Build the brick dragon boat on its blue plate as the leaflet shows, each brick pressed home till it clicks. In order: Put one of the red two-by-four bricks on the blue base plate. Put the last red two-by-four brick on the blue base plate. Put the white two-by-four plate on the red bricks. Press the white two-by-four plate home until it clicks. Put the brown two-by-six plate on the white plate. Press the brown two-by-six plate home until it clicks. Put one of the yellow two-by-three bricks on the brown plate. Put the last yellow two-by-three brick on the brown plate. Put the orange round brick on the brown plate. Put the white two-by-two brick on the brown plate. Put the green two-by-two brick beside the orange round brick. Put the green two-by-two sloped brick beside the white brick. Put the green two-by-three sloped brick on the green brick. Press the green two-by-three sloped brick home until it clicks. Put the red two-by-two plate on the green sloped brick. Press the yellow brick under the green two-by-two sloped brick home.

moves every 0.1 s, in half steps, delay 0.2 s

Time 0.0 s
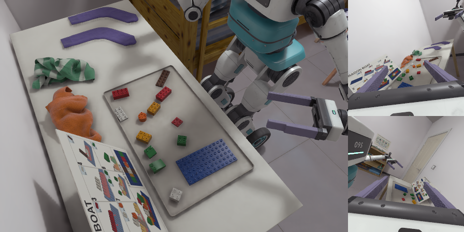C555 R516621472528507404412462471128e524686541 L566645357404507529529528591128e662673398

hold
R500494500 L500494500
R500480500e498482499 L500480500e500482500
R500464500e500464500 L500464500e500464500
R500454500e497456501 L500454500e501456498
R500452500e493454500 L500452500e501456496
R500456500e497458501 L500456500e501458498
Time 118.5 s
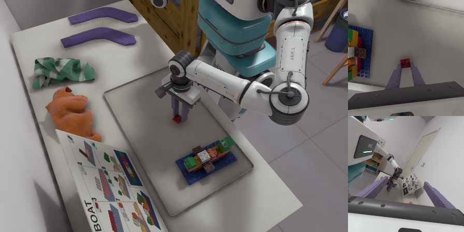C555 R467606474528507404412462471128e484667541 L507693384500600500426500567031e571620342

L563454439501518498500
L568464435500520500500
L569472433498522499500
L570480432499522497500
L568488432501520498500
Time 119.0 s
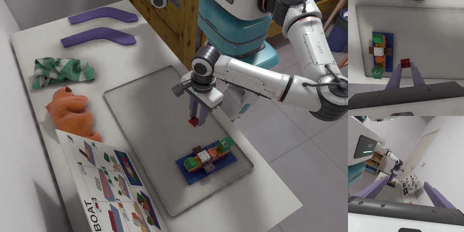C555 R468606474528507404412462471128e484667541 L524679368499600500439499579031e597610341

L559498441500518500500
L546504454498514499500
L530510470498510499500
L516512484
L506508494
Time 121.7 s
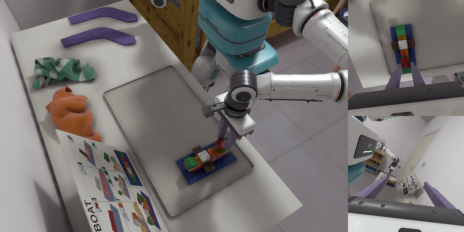C555 R468606475528507404412462472128e485667541 L541682351500600500454500589031e615606346

L500500500500500500513
hold
hold
hold
hold
hold
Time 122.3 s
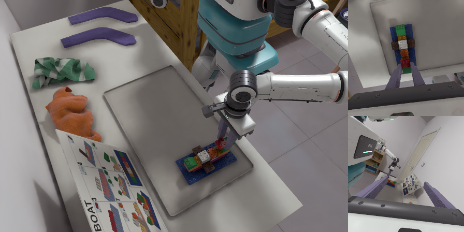C555 R468606474528507404412462471128e484667541 L541682351500600500454500589044e615606346

L500498500
L500490500
L501478498
L504456493
L512438486494500501500
L527430467486500503500
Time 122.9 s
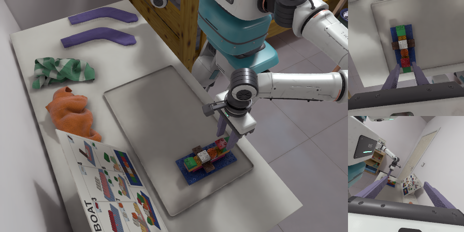C555 R468606474528507404412462471128e484667541 L541679350500600500454500589044e616605346

L543430447479500505500e554486527
L554440431474500506500e565490539
L562456423472500505500e570492547
L557474430474500506500
L548488440477500506500
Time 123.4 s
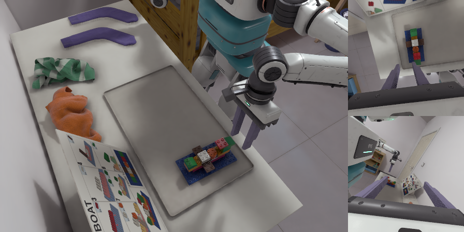C555 R468606474528507404412463471128e484667541 L551661337495598482454514588044e631601356

L532500459484500502500
L516508477492500502500
L507508490
L501502498498500499500
hold
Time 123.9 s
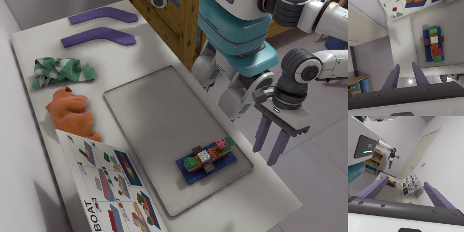C555 R467606474528507404412463471128e485667541 L561659325491594467453525585044e640600364

hold
L493494503
L482490505504500501500
L459496511511500498500
L437506518516498494500
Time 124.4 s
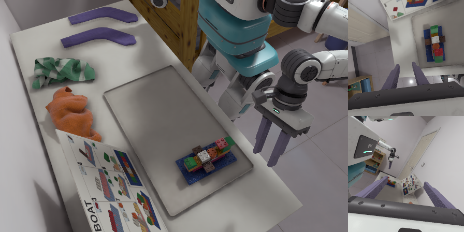C555 R468606474528507404412462471128e485667541 L560658326492594467454525585044e638600362

L418518524520498492500
L408528529520500492500
L405538530522500493500
L408546529522500493500
L413556525519500493500
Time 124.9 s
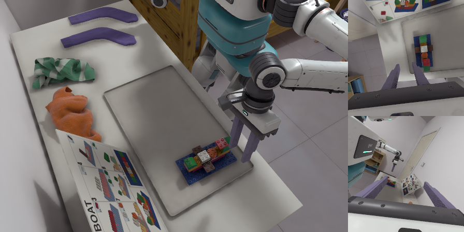C555 R468606474528507404412462472128e485667541 L539663332498599484454513588044e612605345

L421562524518498495500
L439564519515500496500
L461562512508500498500
L479548505504500501500
L492530502
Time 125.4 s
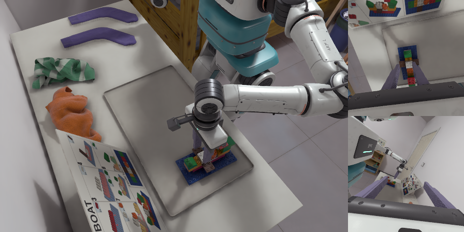C555 R467606474528507404412463472128e485667541 L519679338505600502454501589044e590612340

L497512501
hold
L501500498
L501500498
hold
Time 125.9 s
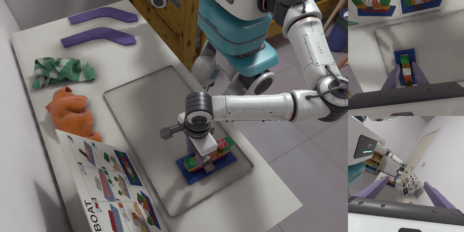C555 R468606474528507404412462471128e485667541 L517685339504600503454499589044e589614340

hold
L500516500
L501532498e500502500
L499542497e497506501
L499540497e497506501
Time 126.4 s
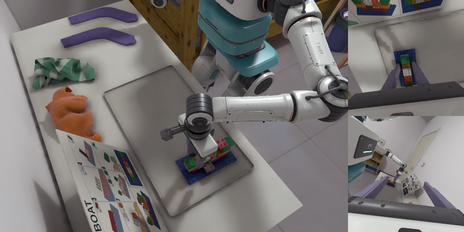C555 R468606474528507404412463471128e484667541 L517688338504600503454499589044e589614340

L500530500e497506501
L500518500
hold
hold
hold
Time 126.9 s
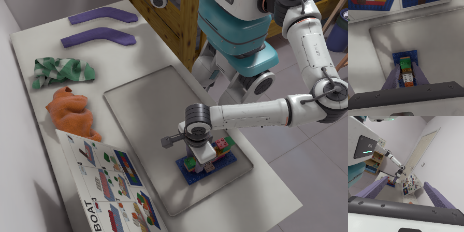C555 R468606474528507404412463471128e484667541 L517695338504600503454499589044e588615340

L500500500500500500460
L500500500500500500460
L500500500500500500460
hold
L500500500500500500460
L500500500500500500490
L500502500498500503490
L500506500496500507490
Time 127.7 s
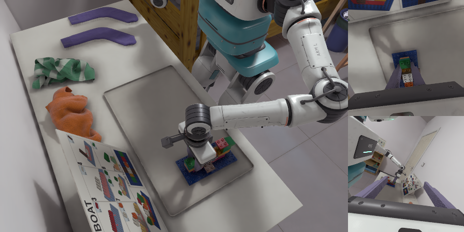C555 R468606474528507404412462471128e484667541 L517695338504600503454499589031e588615340

L500512500496500507500
L500522500
L500528500
L500530500
hold
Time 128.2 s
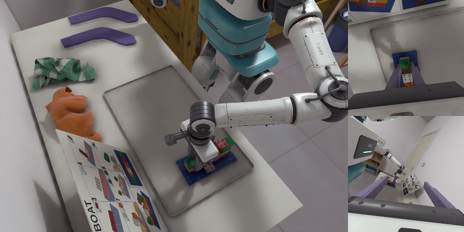C555 R468606475528507404412462472128e484667541 L517695338500600500454500589031e591615340

hold
L500518500
L500506500
L500500500
L500496500
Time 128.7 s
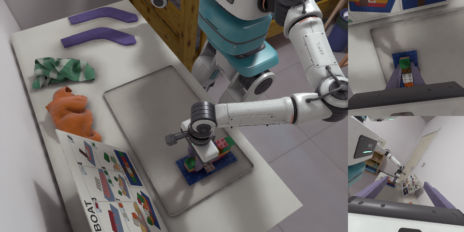C555 R468606474528507404412462472128e484667541 L517695338500600500454500589031e591615340

L500494500
hold
hold
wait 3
L502498501
hold
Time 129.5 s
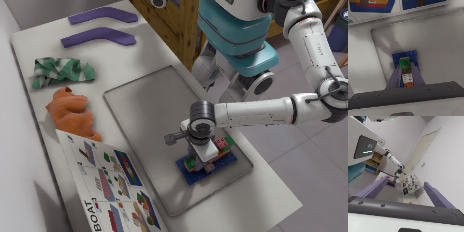C555 R468606474528507404412462471128e484667541 L517695338500600500454500589031e591615340

hold
hold
L500504500
L502506501500500500513
L502504501
hold
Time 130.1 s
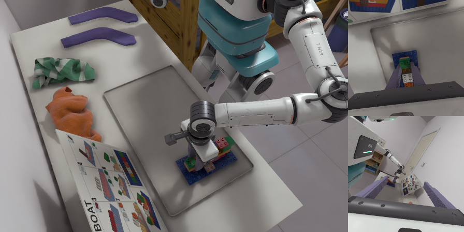C555 R468606474528507404412463471128e484667541 L517695338500600500454500589031e591615340

hold
hold
hold
L500498500
L500490500
L501478498
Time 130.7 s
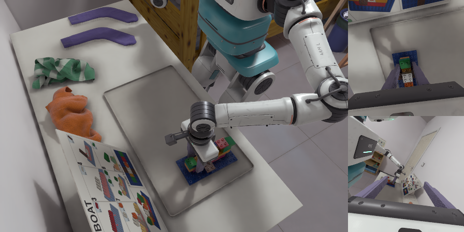C555 R468606474528507404412462471128e484667541 L517695338500600500454500589044e591615340

L504456493497500501500
L510438485493500503500
L525430466488500507500
L541430446482500509500
L553440432476500510500
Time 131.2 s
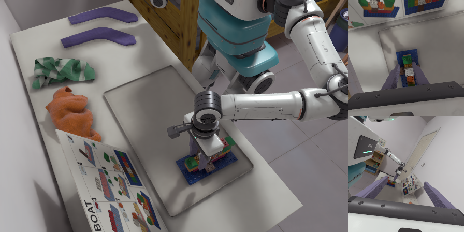C555 R467606474528507404412463471128e484667541 L520682334497600495454503589044e597611341

L558454426473500511500
L554472431474500509500
L548488440479500510500
L531502461486500507500
L517508478492500502500
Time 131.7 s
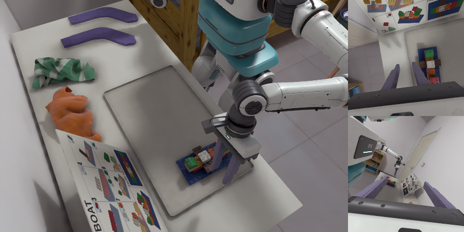C555 R468606474528507404412462471128e484667541 L535671316487595472453519586044e617604347

L507508490497500501500
hold
hold
hold
hold
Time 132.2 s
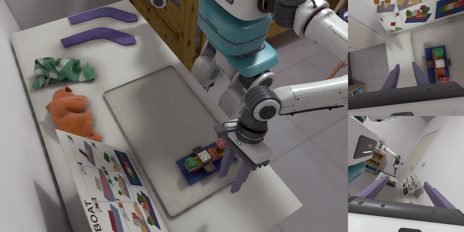C555 R468606474528507404412462471128e484667541 L537672313486594469453521585044e620603348

hold
hold
L497500501
hold
hold
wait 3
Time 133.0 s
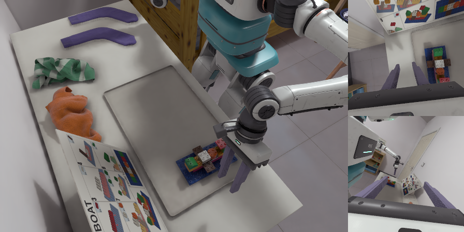C555 R468606474528507404412462471128e484667541 L537672313486594469453521585044e620604348

hold
hold
hold
hold
hold
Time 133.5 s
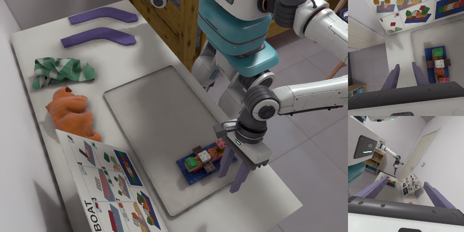C555 R468606474528507404412462471128e484667541 L537672313486594469453521585044e620604348

done
